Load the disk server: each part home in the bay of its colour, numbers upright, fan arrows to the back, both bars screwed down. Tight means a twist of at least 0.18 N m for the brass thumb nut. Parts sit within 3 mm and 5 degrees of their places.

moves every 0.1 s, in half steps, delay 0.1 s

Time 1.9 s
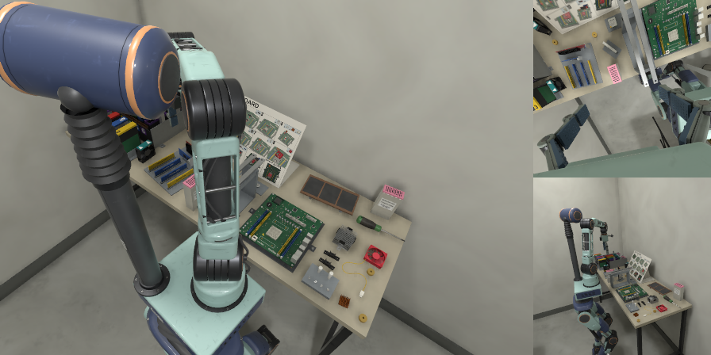C548 R455657430500600500576500435138e483572349

hold
R509500502
R525500504500504500500
R550500511500508500500
R576500516500510500500
R601500520500514500500
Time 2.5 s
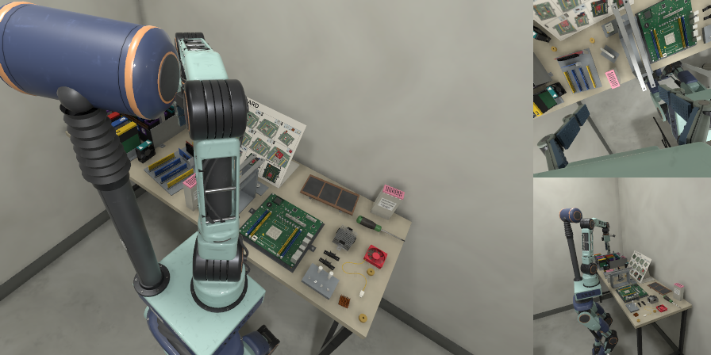C548 R462657432500600500574500433138e484572349

R617500523500520500500
R623502525500522500500
R626504527501524498500
R623508525500526497500
R623508525500526497500
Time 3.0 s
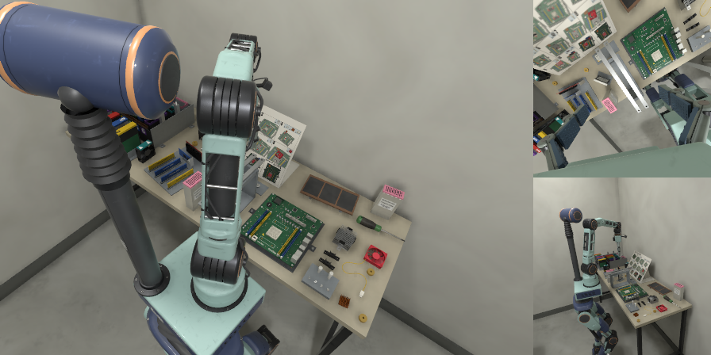C548 R495658439500600500559500419138e489573352

R626514525501528498500
R623518525501528498500
R620520525501528498500
R620524525501530498500
R621532524501532498500
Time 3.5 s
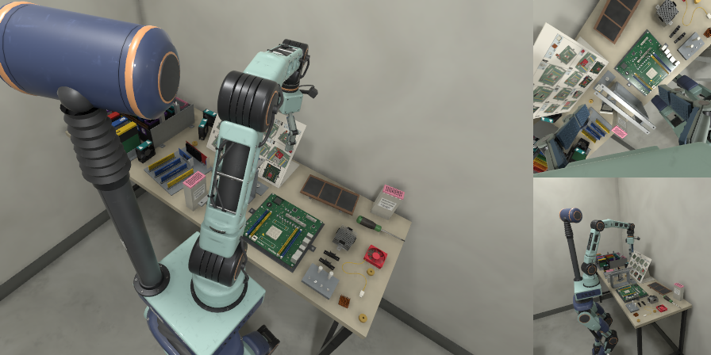C548 R528662445500600500535500406138e497577363

R618538524501530498500
R616544524501530498500
R614550523501530498500
R611558523501530498500
R604566523501530498500
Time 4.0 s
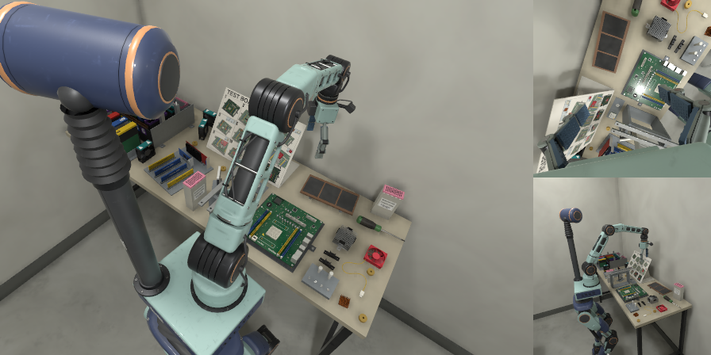C548 R561674452499600499507499400138e512588379

R598576521501530498500
R591586520501528498500
R580594517501528498500
R572604515501528498500
R557608514502524497500
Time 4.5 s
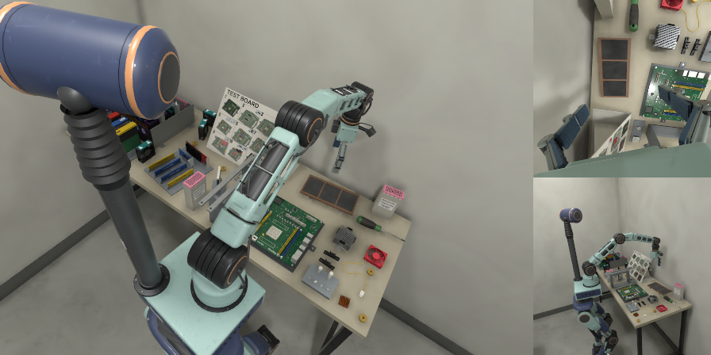C548 R586697457499600499479499402138e528608392

R546614513502522497500
R534616511501522498500
R524620508501520498500
R513606505501516498500
R506590502501512498500
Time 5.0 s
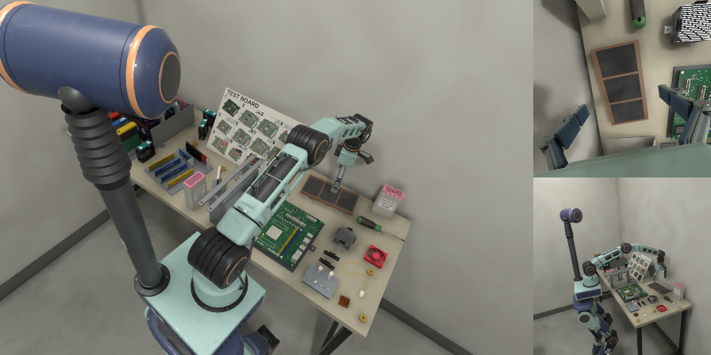C548 R597728459500600499459499409138e538630399

R500564503503508500500
R499542502
R499520502501500498500
hold
hold
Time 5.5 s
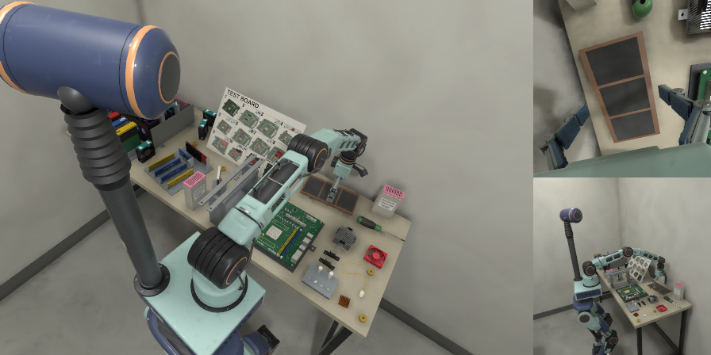C548 R597741459500600500455500411138e540639401

hold
hold
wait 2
R493510499
R487520500
R486528502
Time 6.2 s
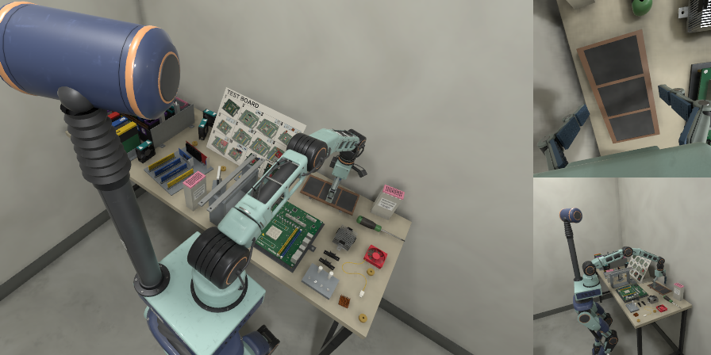C548 R596743459500600500455500411138e540639401

R488530499500502500500
R491530498
R497522500
R500514500
hold
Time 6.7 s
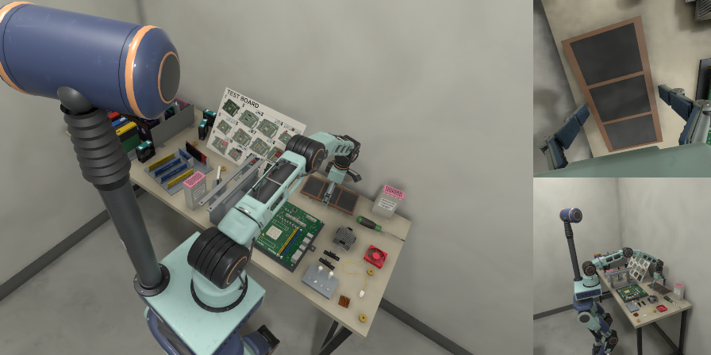C548 R594750459500600500454500411138e539641403

hold
R500498500500500500483
hold
R500500500
hold
hold
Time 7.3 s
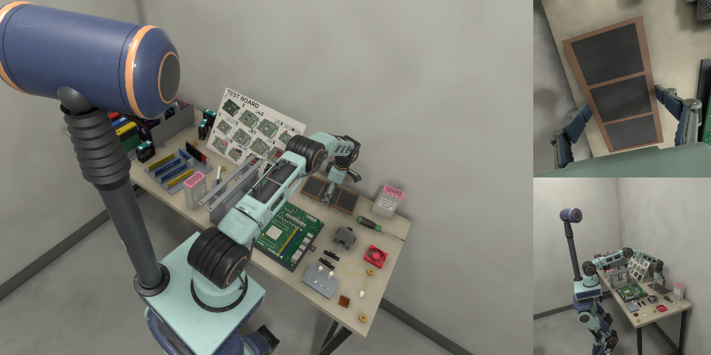C548 R594750459500600500454500411124e539642403

hold
R500496500500500500496
R500484500e500482500
R500464500e500464500
R500454500e500456500
R500454500e498456499
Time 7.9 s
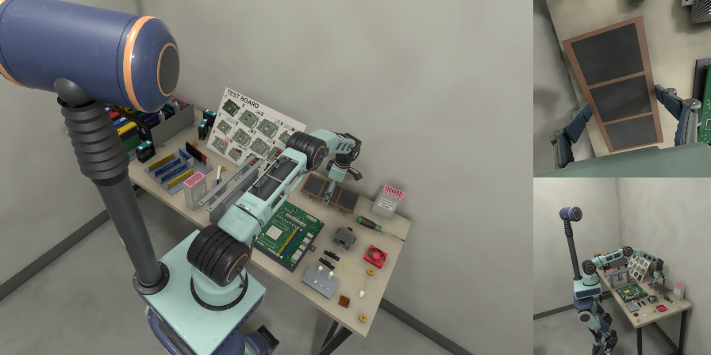C548 R594746459500600500454500411124e539637403

R500458500e500460500
R500474500e502472501
R500492500
hold
hold
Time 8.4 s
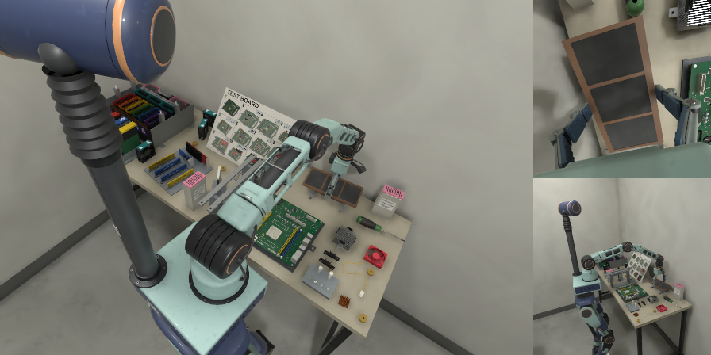C548 R594737459500600500454500411124e539629403

hold
hold
R500484500500496500500
R496466499500492500500
R485442496500486500500
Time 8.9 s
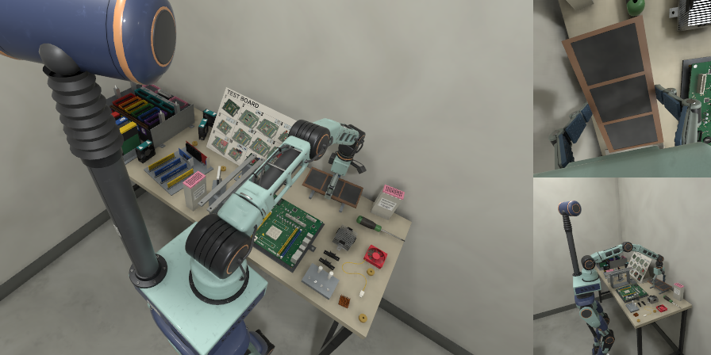C548 R594736459500600500455500411124e539628403

R471424492500480500500
R446412488499472502500
R424414484497464500500
R408428479497460500500
R396442474499456502500
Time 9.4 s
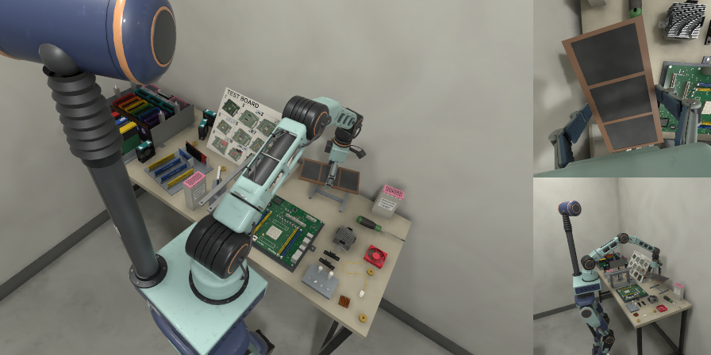C548 R583716457501600501477501403124e531606398

R391456473499454502500
R389464474497454500500
R384472473496454502500
R381478473498452503500
R383484472499452502500
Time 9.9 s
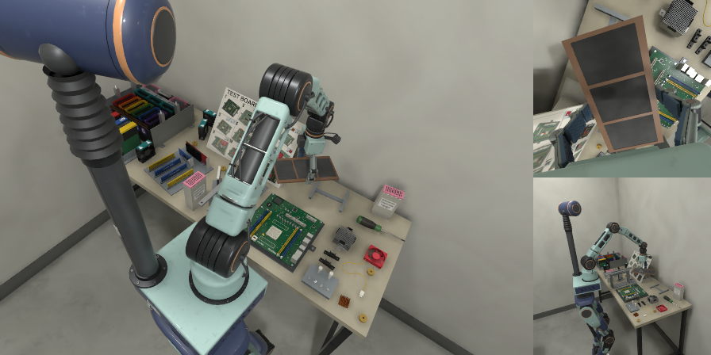C548 R552704450501600500520500402124e515583388

R380488472499452502500
R380490472499454502500
R381492473499456502500
R381496473499458502500
R381498473499460502500
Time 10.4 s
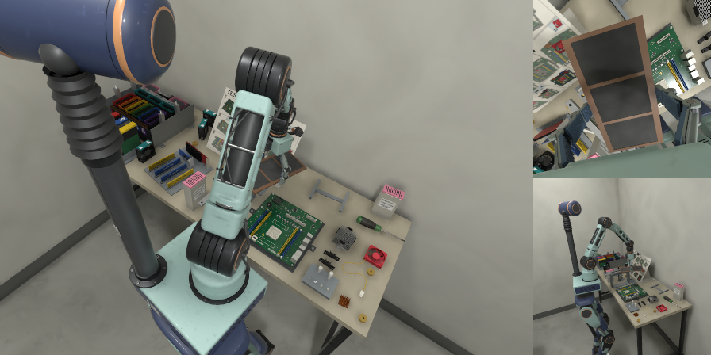C548 R520701442500600500561500421124e502572378

R394500476499468502500
R408502479499474502500
R431510484499482502500
R456516488499490502500
R481520495499494502500
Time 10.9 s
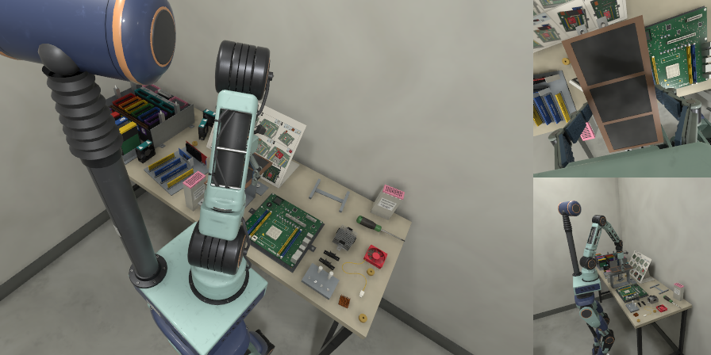C548 R493702435501600500581500442124e493569374

R496520499
R500514500
hold
hold
hold
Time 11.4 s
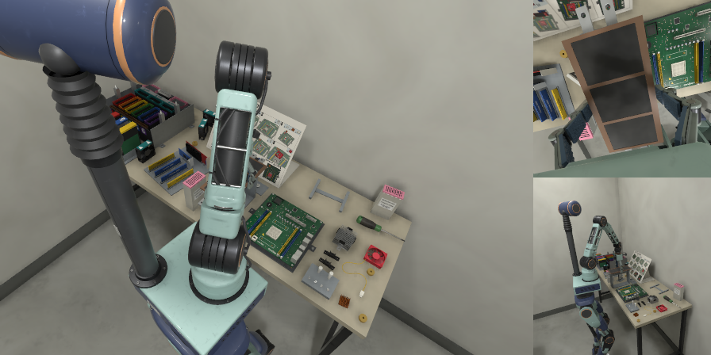C548 R490706435500600499583500444124e493570377

R500500500
R500504500
R500508500
R500508500
R500508500
R500508500
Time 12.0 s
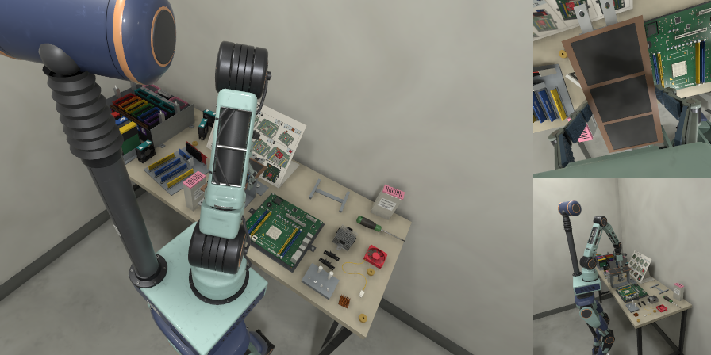C548 R490707435500600499583500444124e493571378

R500510500
R500510500
R500500500
R500500500500500500500
hold
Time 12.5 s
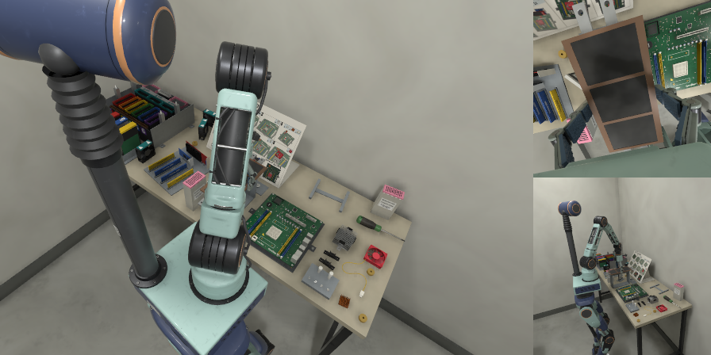C548 R490708435500600500583500444124e493571379

hold
hold
hold
R500500500500500500514
hold
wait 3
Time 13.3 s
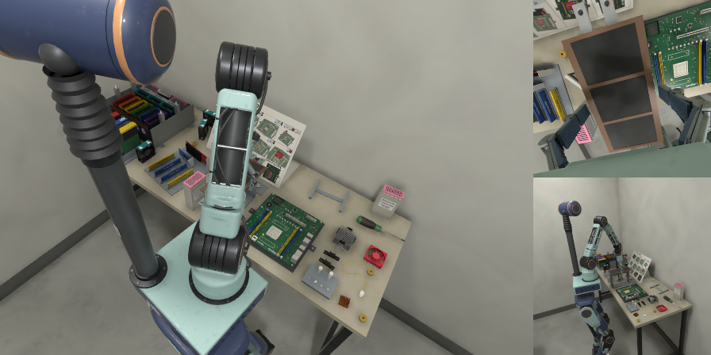C548 R490708435500600500583500444138e493571379

R500488500
R501472498
R511456493509500512500
R521448486519500528460
R533452477524500537460e549472421
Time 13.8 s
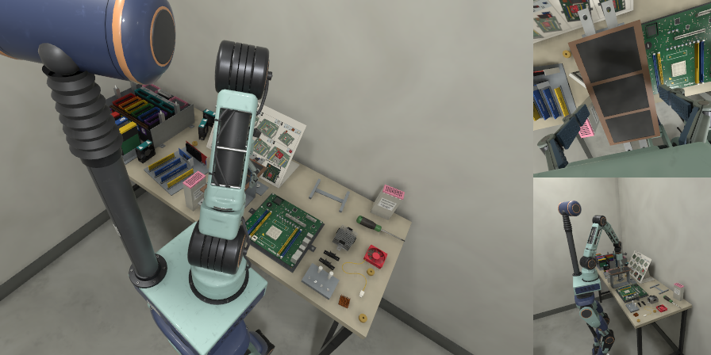C548 R491703434496600502583504444138e495568373

R541464474528500542460e545480433
R542476472530500543460
R545486472530500543460
R548494471530500546460
R548504471533500549460
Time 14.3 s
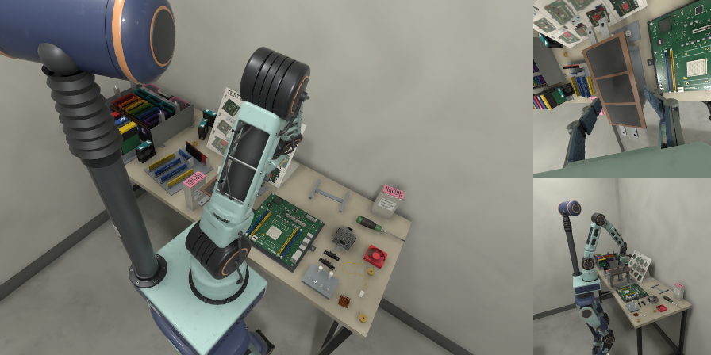C548 R501694427460587527572548451085e510564357

R545514472535500550460
R540524475536500548468
R530532481533500546500
R515540487529500541500
R505540494523500533500
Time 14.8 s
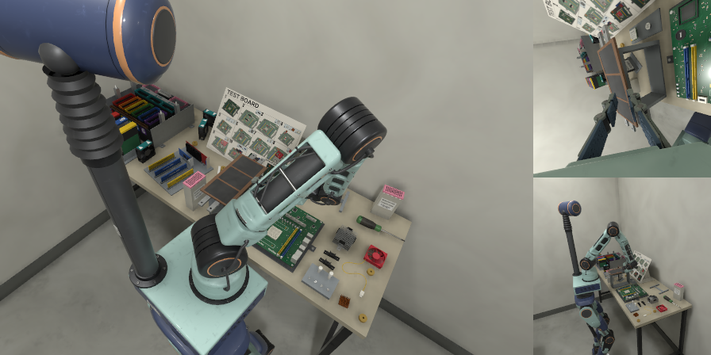C548 R512698420427548550539588473024e547585353

R497530500514500521500
R494520501509500512500
R497510500503500505500
hold
R500500500
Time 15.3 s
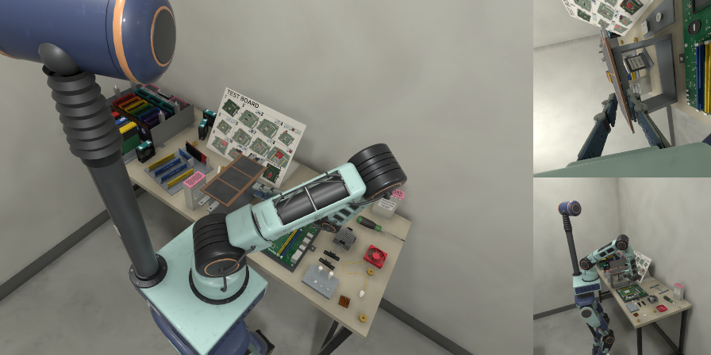C548 R512705420420526555521597486024e563605352

hold
hold
hold
hold
R495502503505500507500
R488508509510500516500
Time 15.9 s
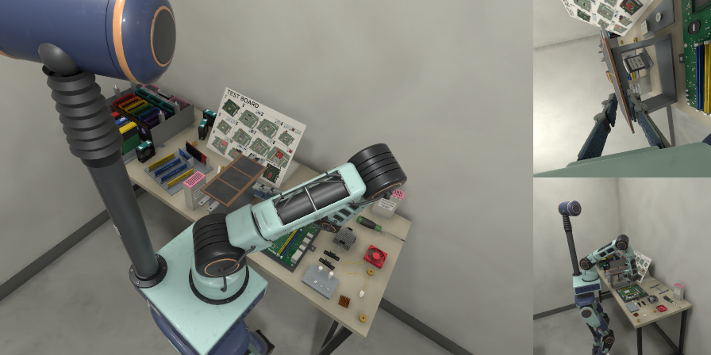C548 R512705420420526554521597485024e563604352

R485512513516500525500
R480512515521500529500
R476510514514500521500
R476506514507500511500
R478502516
